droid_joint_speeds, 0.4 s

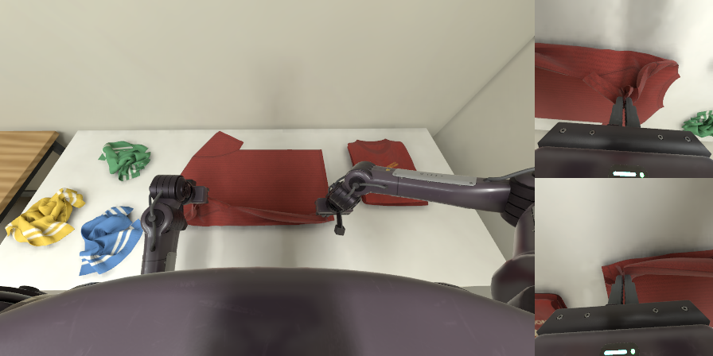R joints 65 51 -105 102 -52 -27 134, 405 -220 872, 13 0 -99, -1 100 0, 3. L joints -18 -2 4 122 -5 -85 1, 422 234 965, 33 0 -94, -1 100 0, 4. Torso joints 886. Base. Head 0 58. Camera 123 -1 1582, 53 0 -85, 0 -100 0

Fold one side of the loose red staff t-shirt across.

[0.02, -0.25, 0.07, -0.45, -0.28, 0.42, -0.04, 1.00, 0.42, 0.06, -0.04, -0.55, 0.03, -0.11, 0.03, 1.00, 0.000, 0.000, 0.000, 0.000, 0.00, 0.00]
